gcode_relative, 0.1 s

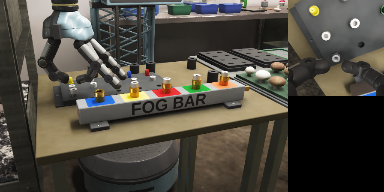R 704 -296 55, 0 0 -100, 39 92 0, 19, tips 0 -22 158, 30 125 157, 0 20 160, -30 123 159. Camera 1384 -299 293, -89 25 -39, 27 96 0

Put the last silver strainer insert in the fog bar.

G91 G1 X0.5 Y-0.1 Z-4.0 A0.0 B0.0 C0.0 S19.0
